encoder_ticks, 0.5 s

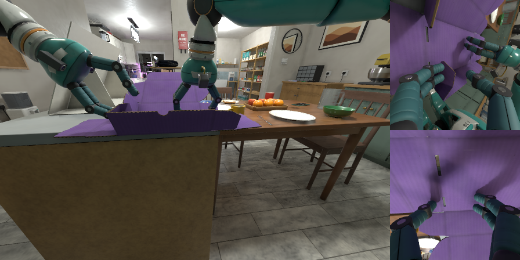R joints 98 48 -69 96 73 -83 -19, 566 -83 151, 27 3 -96, 2 100 4, 70, tips 0 -44 145, 12 44 146, -12 43 147. L joints 72 63 -43 98 -66 63 -50, 514 90 201, 1 -76 -65, -2 -65 76, 41, tips 0 30 145, 12 -28 147, -12 -29 147. Torso joints 431. Base. Camera 193 -16 253, 91 -16 -38, -17 -98 0
3158,2596,1264,3139,2884,1100,1828,70,0,-44,145,12,44,146,-12,43,147,2870,2766,1557,3165,1299,2767,1475,41,0,30,145,12,-28,147,-12,-29,147,431,0,0,2048

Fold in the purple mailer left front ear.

3145,2593,1255,3137,2879,1109,1821,71,0,-46,146,12,42,148,-12,43,146,2970,2725,1488,3208,1201,2790,1624,41,0,30,145,12,-28,147,-12,-28,147,430,0,0,2048
